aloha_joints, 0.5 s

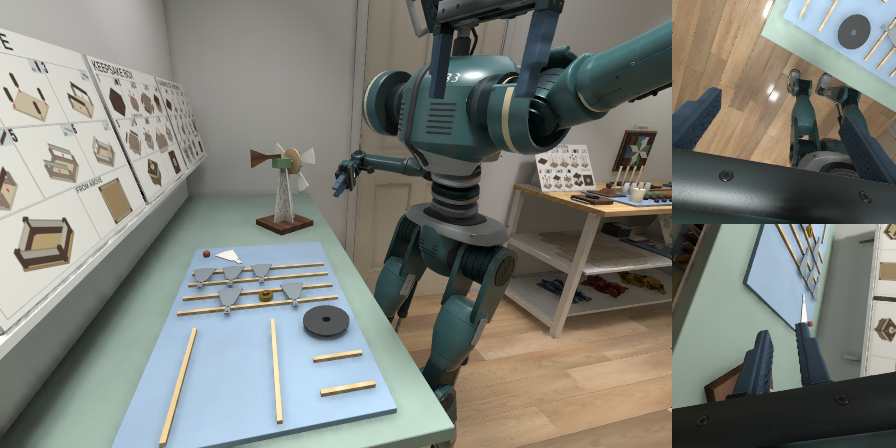R joints -51 -2 68 118 109 -90 -2, 123 -393 937, 75 49 -44, 33 29 90, 22. L joints 142 67 -107 115 -58 109 -129, 331 301 1242, 0 -1 -100, 0 -100 1, 110. Torso joints 460. Base. Camera 665 569 1209, -46 -82 -34, -88 48 4
[2.470, 1.171, -1.863, 2.008, -1.017, 1.906, -2.255, 1.00, -0.887, -0.040, 1.195, 2.068, 1.908, -1.579, -0.036, 0.20, 0.460, 0.000, 0.000, 0.000]

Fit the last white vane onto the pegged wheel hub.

[2.470, 1.171, -1.864, 2.007, -1.017, 1.906, -2.256, 1.00, -0.762, -0.072, 0.765, 2.358, 1.242, -1.434, 0.475, 0.20, 0.460, 0.000, 0.000, 0.000]
